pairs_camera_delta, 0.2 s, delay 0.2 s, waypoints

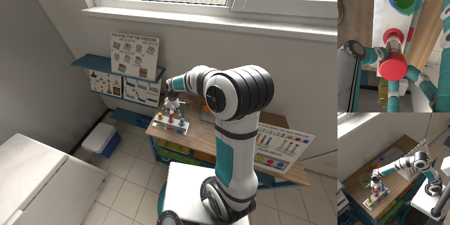R 18 0 815, -3 60 80, -89 35 -30, 36, tips 0 -26 146, 93 -30 144, 15 20 146, -15 21 146, -95 -31 143. Base. Camera 819, 0 -61 -79

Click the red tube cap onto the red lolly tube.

position x=+0 y=+0 z=+0 rotation rx=-0.4 ry=+0.0 rz=+0.0 grip=+4 thumb thumb_x=+0 thumb_y=-3 thumb_z=+0 index index_x=+3 index_y=-1 index_z=-2 middle middle_x=+2 middle_y=+4 middle_z=+0 ring ring_x=-1 ring_y=+3 ring_z=+0 little little_x=-2 little_y=-1 little_z=-1 | base forward=+0 left=+0 turn_left=+0.0
